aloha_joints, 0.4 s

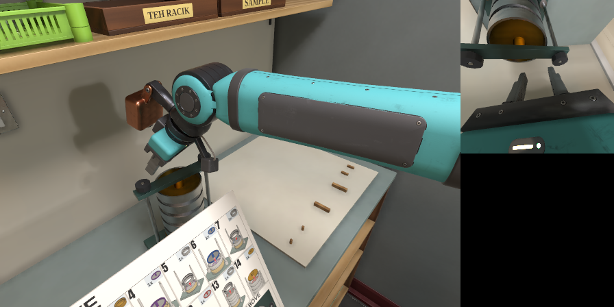R joints -23 0 93 3 50 -5, 729 301 1079, 55 29 -79, -46 89 0, 43. Base. Camera 252 413 1407, 71 -43 -56, -54 -84 -3
[-0.410, -0.003, 1.615, 0.058, 0.867, -0.096, 0.39, 0.000, 0.000, 0.000]

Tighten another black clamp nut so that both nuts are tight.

[-0.225, 0.042, 1.585, 0.569, 1.116, -1.036, 0.39, 0.000, 0.000, 0.000]
